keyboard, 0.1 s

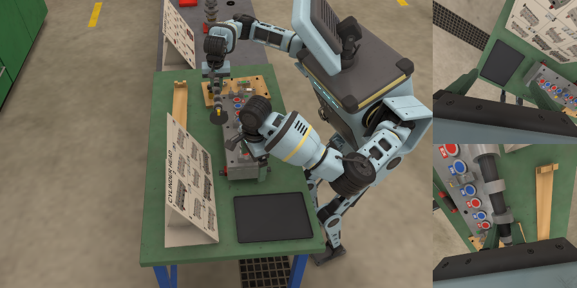R -35 996 1275, 0 100 4, -100 0 -4, 22. L 78 890 764, 0 100 0, -36 0 93, 110. Base. Camera 1229, -3 72 69, 100 4 0

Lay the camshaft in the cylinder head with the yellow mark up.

R> d12 s18 x22
